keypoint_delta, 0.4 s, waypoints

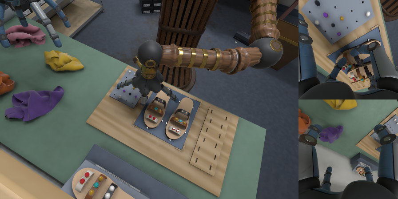R -380 392 442, -3 96 -28, 80 -14 -58, 195, tips 0 -110 179, 109 0 179, 0 109 179, -109 0 179. L 26 631 317, 1 100 0, 26 0 97, 21, tips 0 21 163, 144 0 160, 0 -20 163, -146 0 157. Camera 743, 5 91 42, 100 -6 0

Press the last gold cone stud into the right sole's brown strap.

R500500500t500500500m500500500 L454500551480500507519500497t500500500i503500497m500500499r501500501
